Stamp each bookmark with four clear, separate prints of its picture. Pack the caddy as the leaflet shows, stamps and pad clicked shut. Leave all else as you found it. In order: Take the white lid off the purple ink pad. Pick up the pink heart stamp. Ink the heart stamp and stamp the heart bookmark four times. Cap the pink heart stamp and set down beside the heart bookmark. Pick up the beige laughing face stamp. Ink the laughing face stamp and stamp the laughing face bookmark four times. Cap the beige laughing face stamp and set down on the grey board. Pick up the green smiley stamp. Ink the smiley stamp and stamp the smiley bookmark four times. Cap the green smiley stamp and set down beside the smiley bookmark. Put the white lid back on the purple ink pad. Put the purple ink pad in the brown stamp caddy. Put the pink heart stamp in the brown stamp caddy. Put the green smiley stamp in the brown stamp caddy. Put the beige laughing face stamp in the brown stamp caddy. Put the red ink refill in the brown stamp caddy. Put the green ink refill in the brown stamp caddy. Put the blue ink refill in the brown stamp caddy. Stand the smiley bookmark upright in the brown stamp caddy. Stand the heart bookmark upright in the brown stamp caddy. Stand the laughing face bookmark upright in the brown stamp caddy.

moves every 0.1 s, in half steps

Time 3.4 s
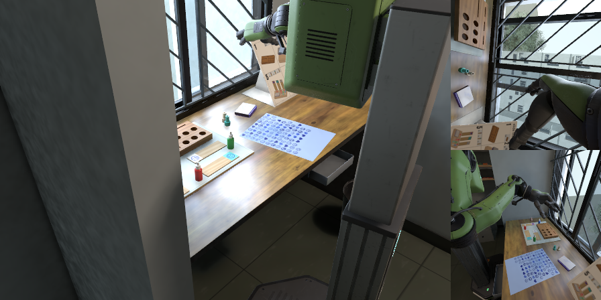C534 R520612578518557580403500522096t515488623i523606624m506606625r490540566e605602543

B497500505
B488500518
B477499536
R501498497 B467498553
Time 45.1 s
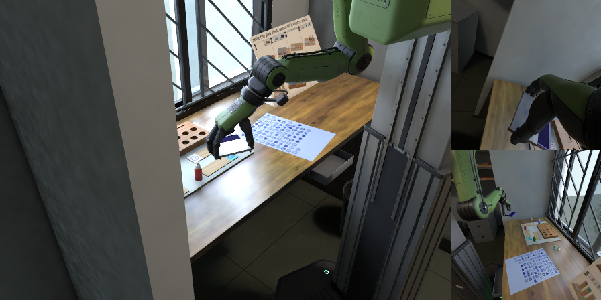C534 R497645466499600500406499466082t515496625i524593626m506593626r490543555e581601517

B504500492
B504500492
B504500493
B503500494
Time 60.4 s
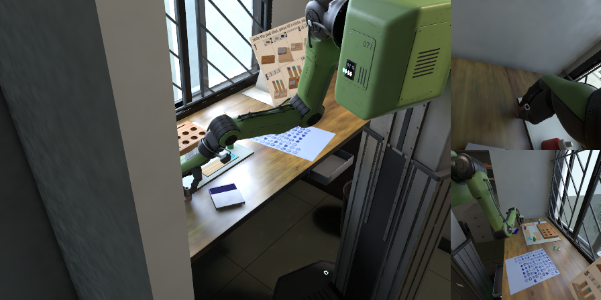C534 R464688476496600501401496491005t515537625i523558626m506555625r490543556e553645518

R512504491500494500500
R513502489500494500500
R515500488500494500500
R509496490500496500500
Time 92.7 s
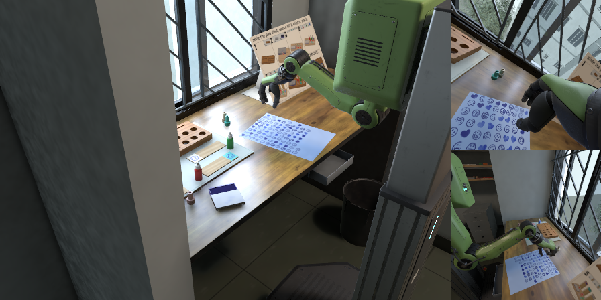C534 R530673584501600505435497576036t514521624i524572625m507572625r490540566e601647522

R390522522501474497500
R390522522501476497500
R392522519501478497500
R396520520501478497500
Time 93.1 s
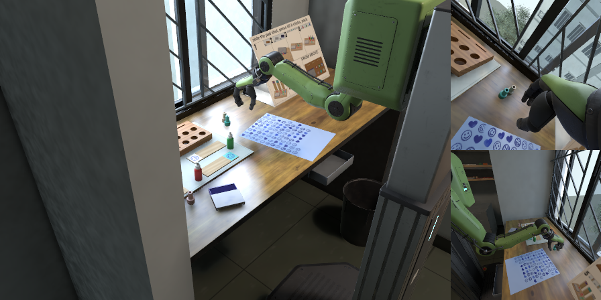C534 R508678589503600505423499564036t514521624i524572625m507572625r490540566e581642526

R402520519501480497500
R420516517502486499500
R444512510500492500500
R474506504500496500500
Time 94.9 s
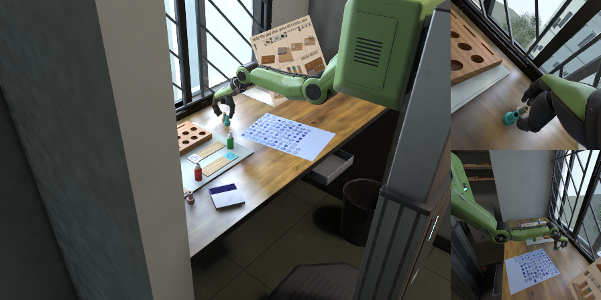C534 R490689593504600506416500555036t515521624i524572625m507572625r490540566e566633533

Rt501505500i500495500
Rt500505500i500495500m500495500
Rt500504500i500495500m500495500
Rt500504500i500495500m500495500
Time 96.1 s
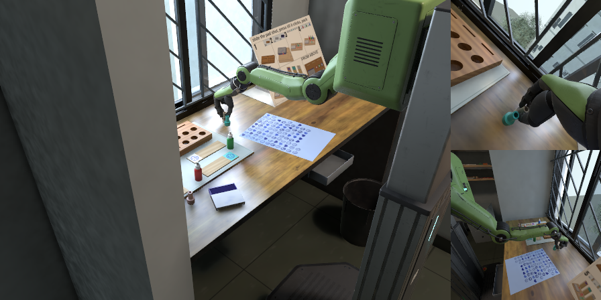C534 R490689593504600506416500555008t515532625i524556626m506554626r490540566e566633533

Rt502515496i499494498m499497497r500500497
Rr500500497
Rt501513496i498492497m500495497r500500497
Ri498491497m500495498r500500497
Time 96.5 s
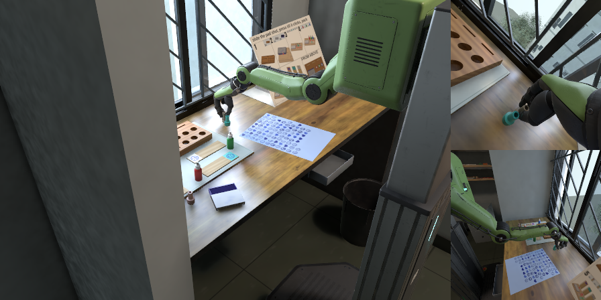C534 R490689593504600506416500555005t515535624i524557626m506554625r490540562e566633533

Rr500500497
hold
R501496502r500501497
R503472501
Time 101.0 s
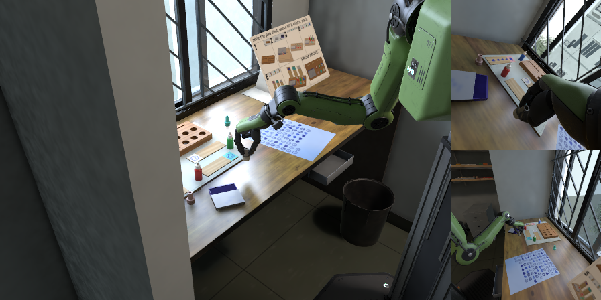C534 R509677511496600503406495533005t515535624i524556626m507553625r490543555e605645515

hold
R500500500
hold
hold
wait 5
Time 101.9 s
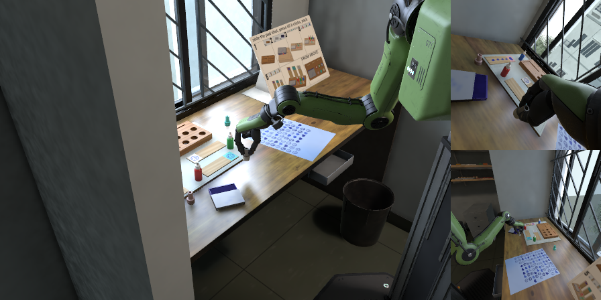C534 R509677511496600503406495533005t515535624i524556626m507553625r490543555e605645515

R499520513502500499500
R496540527503500497500
R495548532505500496500
R495536526
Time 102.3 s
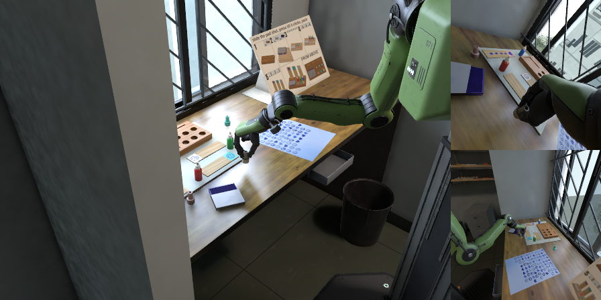C534 R508683515498600505406496533005t515535624i524556626m507553625r490543555e605645517

R500520515502500499500
hold
R501500502
hold
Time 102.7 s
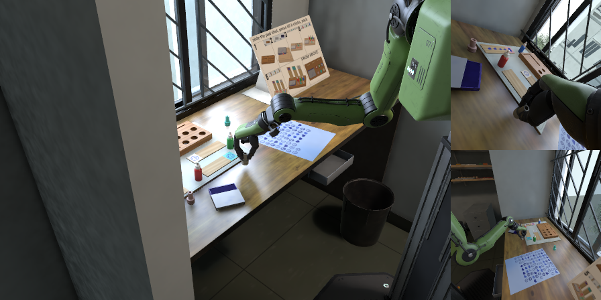C534 R508686517498600506406496533005t515535624i524556626m507553625r490543555e605644517

hold
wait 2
R497510503
R494518507
R490516508
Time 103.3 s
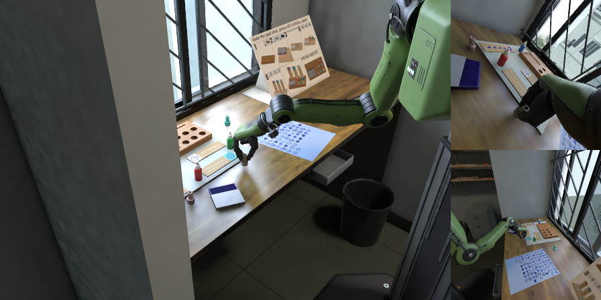C534 R507688518498600506406496533005t515535624i524556626m507553625r490543555e605644517

R487508511500504500500
R485502512
R489500511500504500500
R492500507
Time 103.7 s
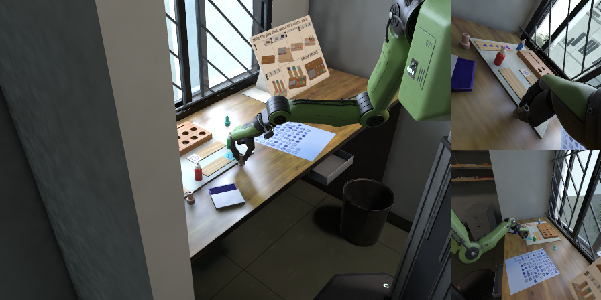C534 R505689520498600506406496535005t515535624i524556626m507553625r490543555e602644518

R496500506
R497498503t502514495i498489496
R497496503t502516495m499496498
R499494503t502518494i497488495m499495497
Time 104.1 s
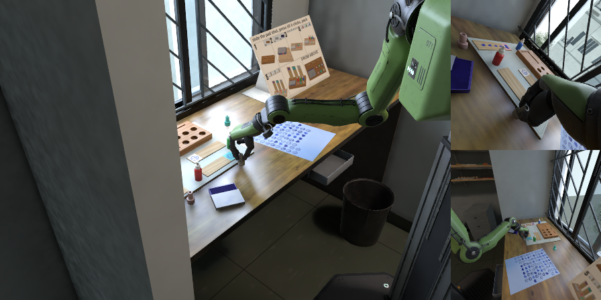C534 R505689521499600506407496536005t515535624i525556626m506553625r490543555e602644518

R498494501500502500500
R498496501t503517494i496487495
R498498501
R502502499501498502500
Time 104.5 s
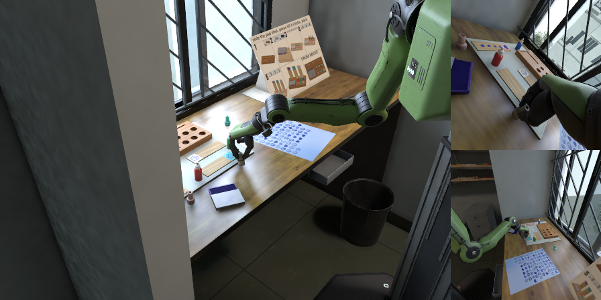C534 R504688521499600506407497536005t515535624i524556626m506553625r490543555e601644518

R507504495501496502500
R510506492500496500500
R513504489500496500500t502514496i498488496m500497499
R515502488500496500500t502512497i498489496m500498500
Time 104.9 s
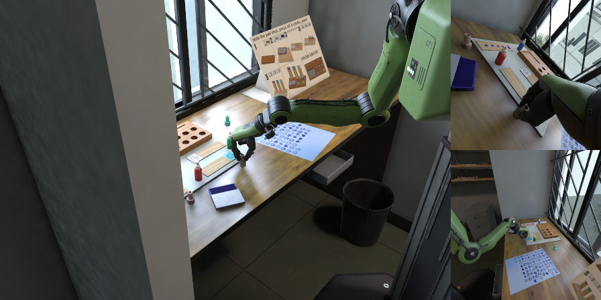C534 R506689519498600506406496534005t515535624i524557626m506553625r490543555e604644517

R515500488500496500500
R510498492
R504494494t502512496
R501486497
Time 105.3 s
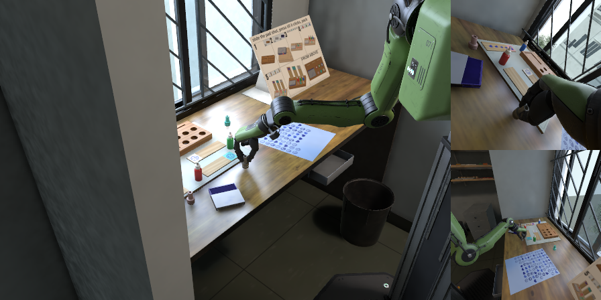C534 R508688518498600506405496532005t515535625i524556626m506553626r490543555e606645517

R499478498500502500500
R500472500500504500500
R500470500500504500500
R500480500
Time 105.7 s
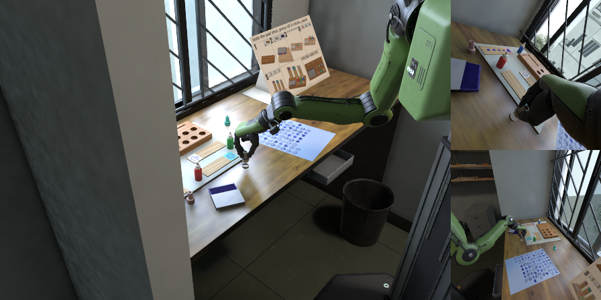C534 R508683517498600506406496534005t515535624i524556626m506553626r490543555e605644518

hold
hold
hold
R490498480500492500500
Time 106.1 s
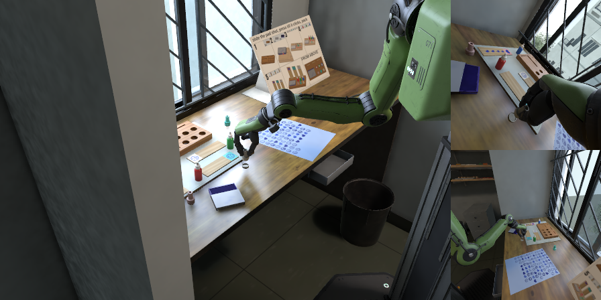C534 R508682517498600506406496534005t515535624i524556626m506553626r490543555e605644518

R477496458500484500500
R466494436501476502500
R459494424501470502500
R456494416501468502500
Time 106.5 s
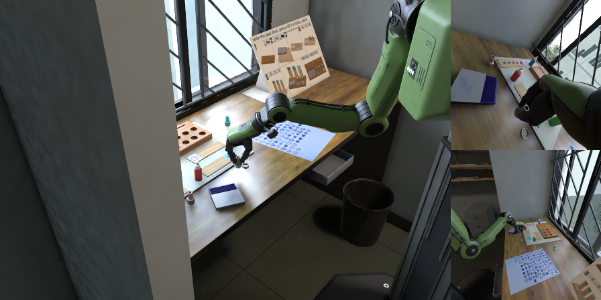C534 R501681504496600507402495517005t515535624i524556626m506553626r490543555e600647508

R456492416501470502500
R457494420501472502500
R462494425501474502500
R469494439501480502500
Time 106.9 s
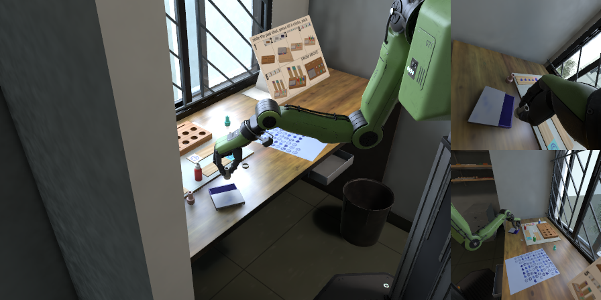C534 R493680490494600507400494500005t515535624i524556626m506553626r490543555e591648495

R479496457501486502500
R489498477500492500500
hold
hold
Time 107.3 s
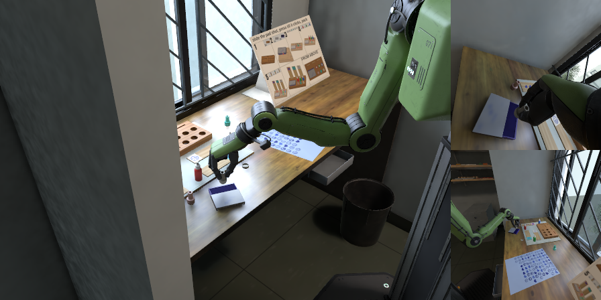C534 R490680484493600507400494493005t515535624i524556626m506553626r490543555e588648490

hold
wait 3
R500516500
R502532499
R502540499
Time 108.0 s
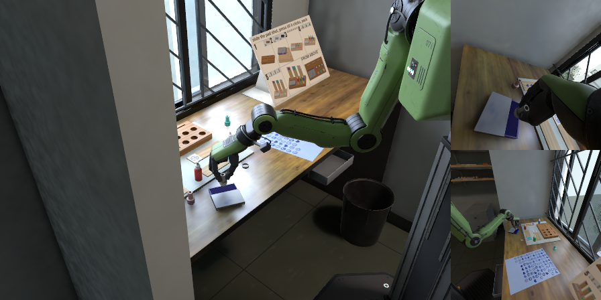C534 R490683484494600506400494493005t515535624i524556626m506553626r490543555e589648490

R500534500
R500526500501500502500
R500518500
Rt501513496m500497499
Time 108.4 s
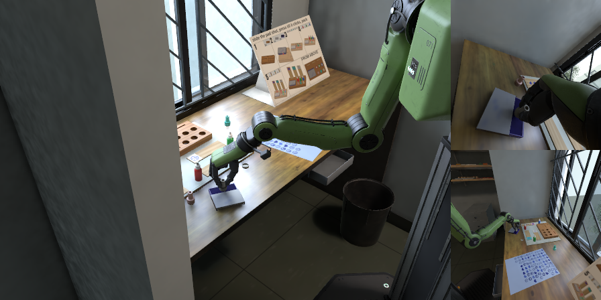C534 R490687484492599506401493493005t515535624i524556626m506553625r490543555e590648490

Rt501515495i497488495m500497498
Rt502516495m500496498
Rt502517494i497487495m500496498
hold
R503504501
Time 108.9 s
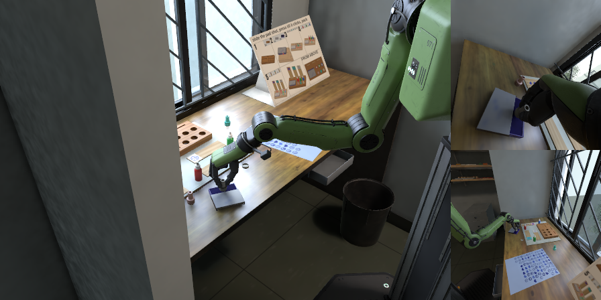C534 R490687484492599506401492493004t514535624i524556626m506552625r490543555e590648490

R503494501
R501484504
R499476509500502500500t502514495i497488495m500497498
R492478523500508500500t502511497i497489496m500498499
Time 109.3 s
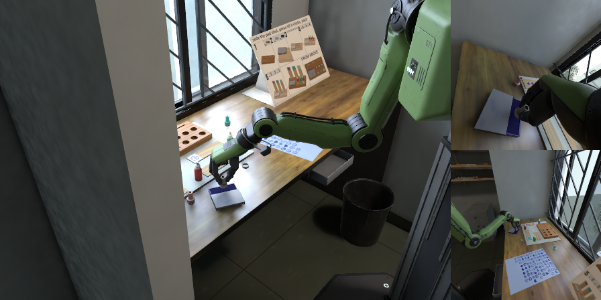C534 R490684485493600506400493494005t514535624i524556626m506553625r490543555e590648491

R485488538500512500500
R474494560500518500500
R466494578500524500500t502512496
R461492591500528500500
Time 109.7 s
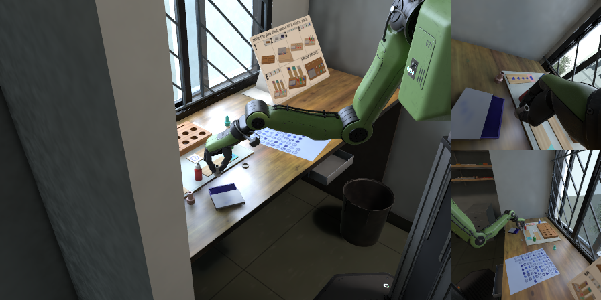C534 R485682498494600507401493508005t515535624i523556626m506553625r490543555e585647498

R459490596500528500500
R459490598500528500500
R459490598500528500500t502514495m500497498
R460490595500528500500t502513496m500497499
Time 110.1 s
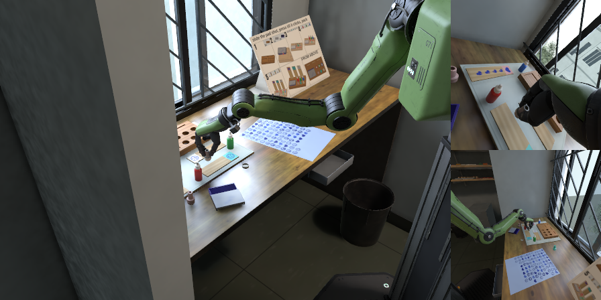C534 R476681518496600508404494528005t515535624i523557626m506553625r490543555e576642508

R464490589500524500500
R472492571500518500500t502514495i498488495
R479494551500512500500t502516495i498487495m500496498
R490496530t502517494i498487494m500495497
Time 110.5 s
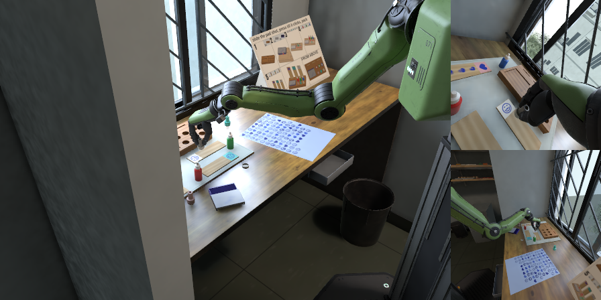C534 R470680531497600509408494539004t515535624i524556626m506553625r490543555e569636514

R498498512501502502500t502512497i498489496m500497499
Rm500498499
hold
Rt502512496
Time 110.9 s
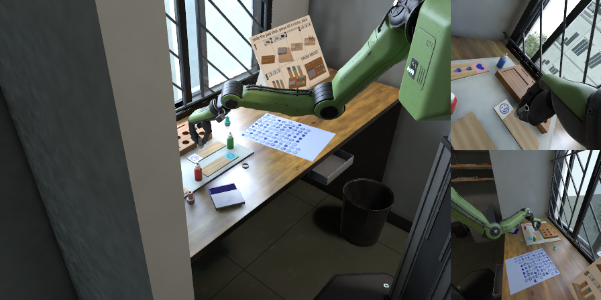C534 R471679532496600509409493540005t514535625i525556626m506553625r490543555e569636515

hold
hold
R502514499
R503530501500498500500
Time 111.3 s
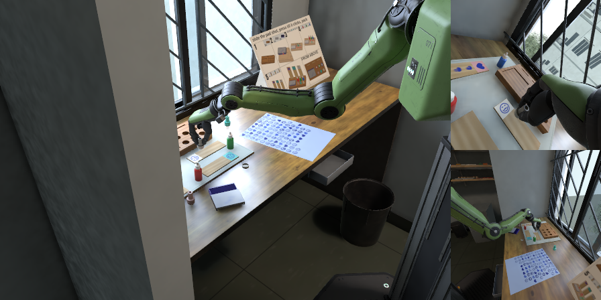C534 R471681532496600509408493539005t514535624i525556626m506553625r490543555e569636515

R503538501501496497500
R500534500
R499526498500498500500
R502518499
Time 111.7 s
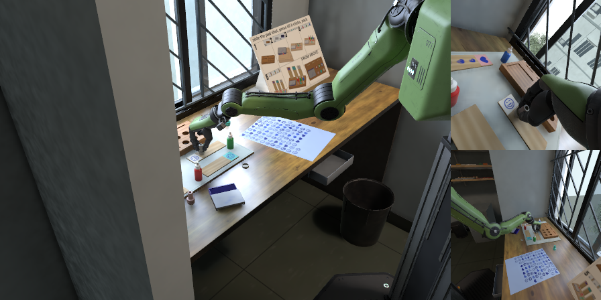C534 R471687532496600509408493537005t514535624i525555626m506553625r490543555e569636514

R502514499t504513496m500497499
Rt504515495i497489495m500496498
Rt504516495i496488495
Rt504517494i496488495m500495498
R503510501m500496498
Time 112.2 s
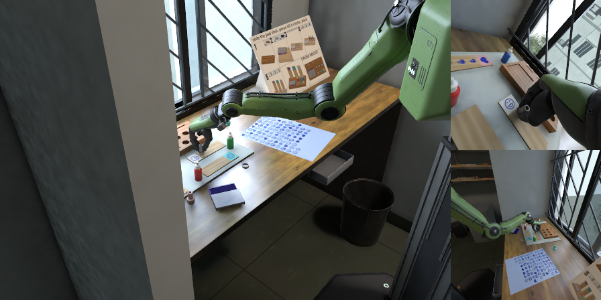C534 R471687532496600509407493537004t514535624i524556626m506553625r490543555e569636514

R503502501t505517494
R504492500
R506470498499504498500
R507450495500504500500t503514495i498488495m500497499
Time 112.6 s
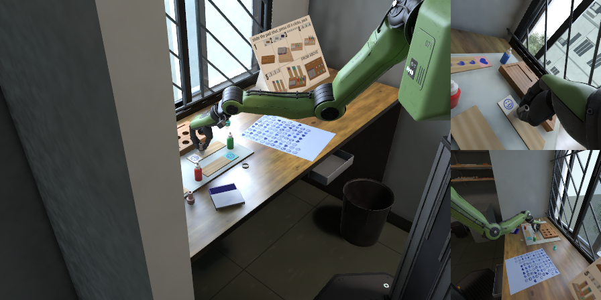C534 R471683531497600509408494539005t516535624i523557626m506553625r490543555e569637514

R509454484503498501500t502512497i498489496m500498500
R513474469503488503500
R523490444506478504500m500498499
R534498422506472504500
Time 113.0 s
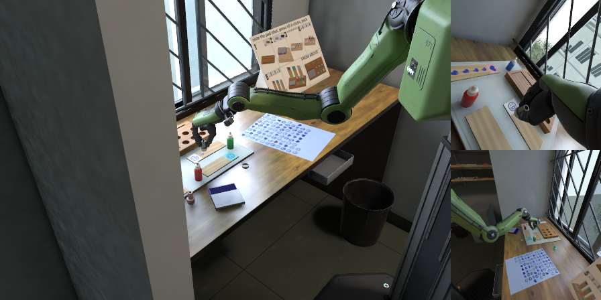C534 R475678523494599511405491529005t516535625i524557626m507553626r490543555e574639513

R540500405503470503500
R541500398501470502500t501514495i497488495
R541502398500472500500t502515494i497487495m500496498
R539502403498474501500t502517494i497486495
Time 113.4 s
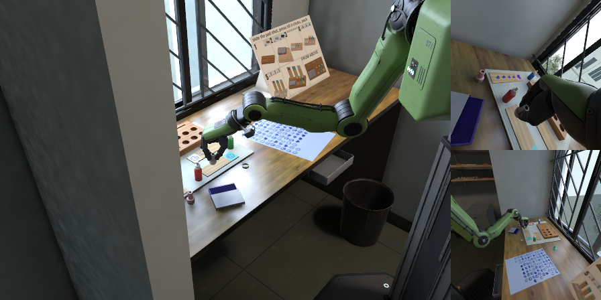C534 R483678504490599511401489508005t516535624i523557626m507553625r490543555e583645504

R532506418497478499500
R525510432499482496500m499496498
R521520438498484494500t501515495i498487495m499497499
R521530438495486493500t501511496i498488495m500498499
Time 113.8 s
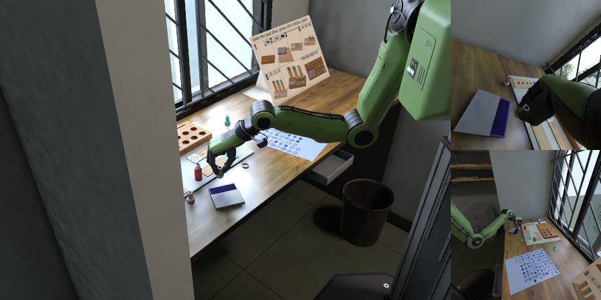C534 R489681490491599508400491496005t515535624i524557626m506553625r490543555e588648495

R516538453496490495500
R509538473497494497500
R504532490t502512496i497490496
R501522497
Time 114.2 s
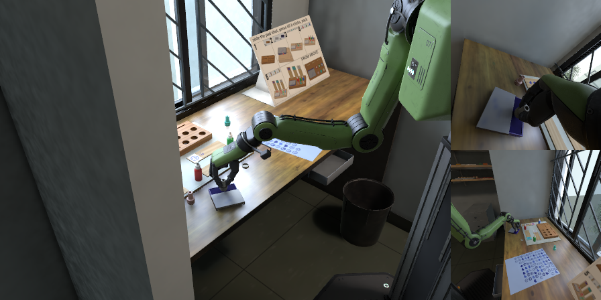C534 R490687485492599507401493492005t515534624i524556626m507553625r490543555e590648490

Rt502514496
Rt502516495i498489496
Rt503517495m500497499
Rt503518494i498488495
Rt503517494
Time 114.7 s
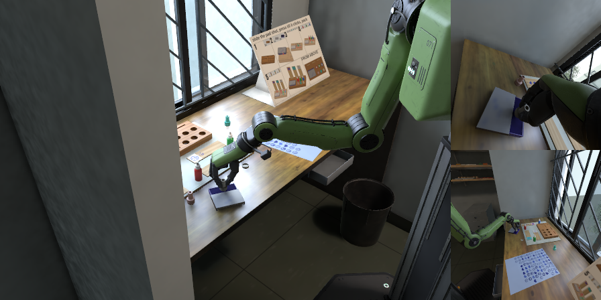C534 R490687485492599506401493492005t515535624i524556626m507553625r490543555e590648490

R500502500m499496498
R500490500
R499468503
R497450510500502500500t503514496m500497499
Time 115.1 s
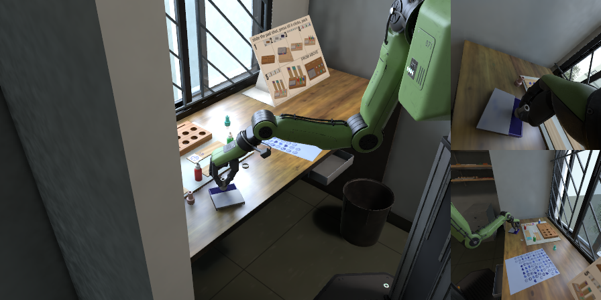C534 R490685484493600506400493492004t515535624i524556626m506553625r490543555e590648490

R494454528501506504500t502511497i497489496m500498499
R488474546503510507500
R485490555503514507500
R485496560502516506500t503512496
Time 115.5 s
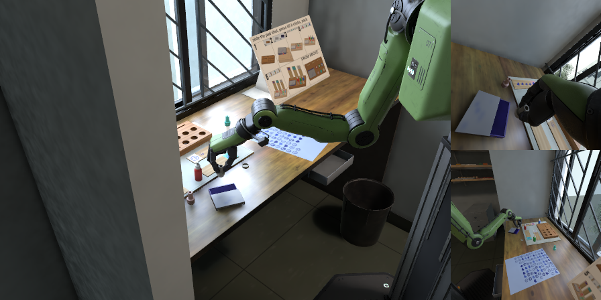C534 R488679492490599508401490499005t515534624i524556626m506553625r490543555e589648496

R481498570501518502500
R477500582502522499500
R471500595501528497500
R469500605499530498500
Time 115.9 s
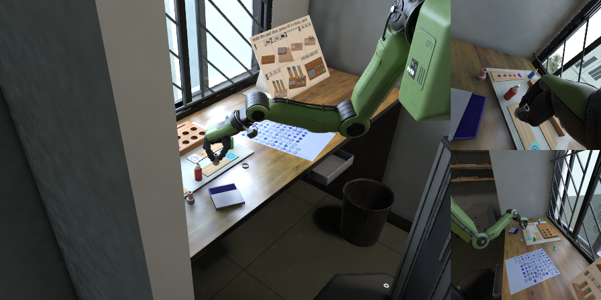C534 R484678508491599511402490514005t515535624i524556626m506553625r490543555e584645506

R466504610499532498500
R469510607499532498500t502514496
R473518595497530497500t502516495i497488495m500497499
R477526578497526497500t503517494i497487494m500496498
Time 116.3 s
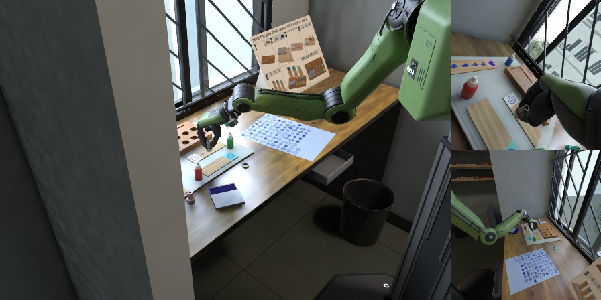C534 R477681529495599511407492536005t515535624i524556626m506553625r490543555e576639516

R486532551497516497500
R493532526i497487495
R501528508
R501518502
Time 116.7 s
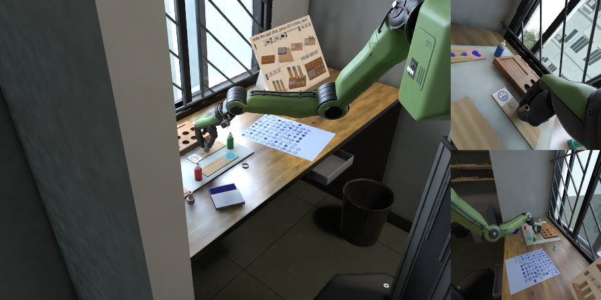C534 R475687536497600509410494543004t515535624i524556626m506553625r490543555e572637517

Rt503515495m500497499
Rt503516494m500496498
hold
R503512501
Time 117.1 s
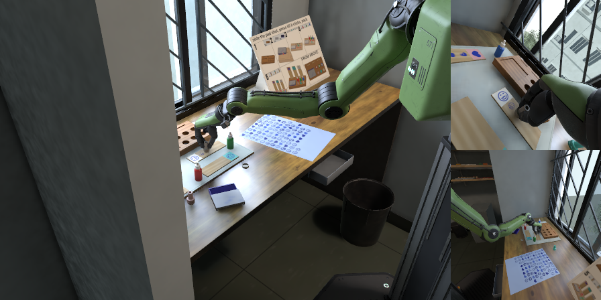C534 R475687536497600509410493542004t515535624i524556626m506552625r490543555e572637517

R503510501m500497499
R503502501
R502490499
R502472499500504500500
R502454495t503514496m500497499
